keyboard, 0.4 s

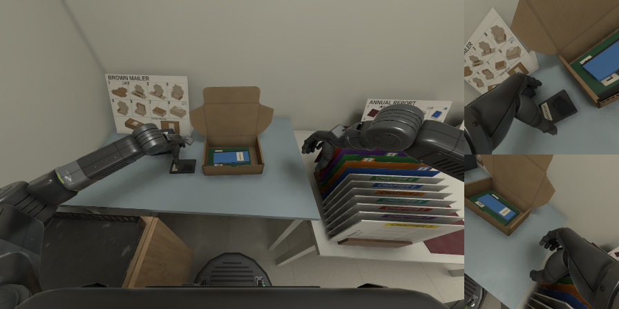R 263 394 325, -13 99 -9, -15 7 99, 62, tips 15 8 125, 21 85 125, 4 86 125, -12 87 121, -28 88 109. L -220 494 427, 0 100 2, 3 2 -100, 96, tips 15 11 123, 21 -103 125, 4 -105 125, -12 -106 122, -28 -103 103. Base. Head 0 49. Camera 586, 0 75 66, 100 0 0

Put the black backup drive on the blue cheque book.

L> f51 s1 thumb 0 -2 0 index 0 3 1 middle 0 2 0 ring 0 2 0 little 0 1 1
